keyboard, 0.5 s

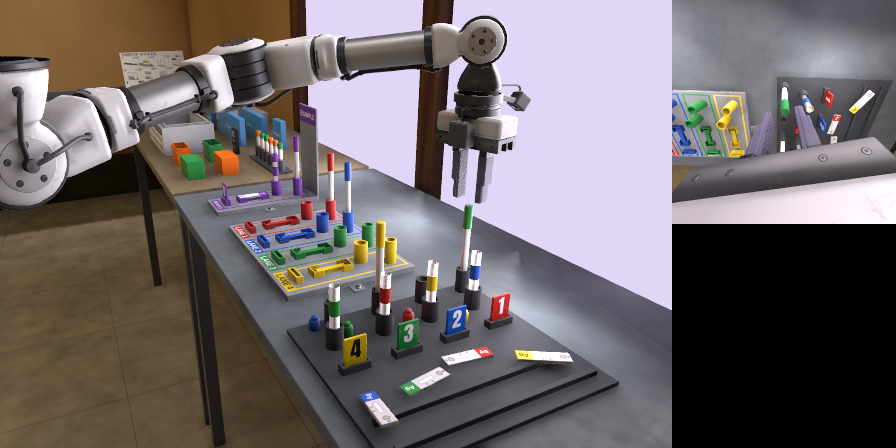R 207 259 796, 0 100 0, 66 0 -75, 31. Base. Camera 1239, 0 36 93, 100 1 0

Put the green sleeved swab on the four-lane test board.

> a1 f32 s1
